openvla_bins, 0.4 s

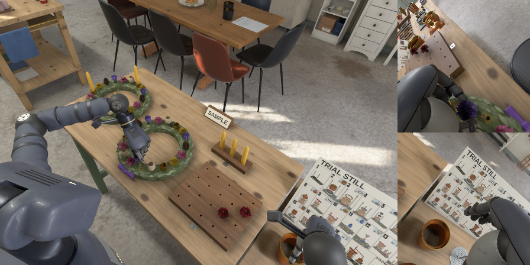R 272 285 641, -4 68 73, 65 -54 53, 96, tips 15 -12 123, 21 106 124, 4 106 125, -13 107 122, -28 104 102. L -240 96 964, -4 68 73, -65 -57 50, 15, tips 15 -26 124, 15 -67 125, 7 -45 63, -10 -42 56, -22 -41 51. Base. Camera 869, 4 -68 -73

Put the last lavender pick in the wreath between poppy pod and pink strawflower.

128 128 128 128 128 128 255 128 128 128 128 128 128 128 128 128 128 128 128 128 128 128 127 143 144 128 128 128 1 128 128 128 128 128 128 128 128 128 128 128 128 128 128 128 128 128 128
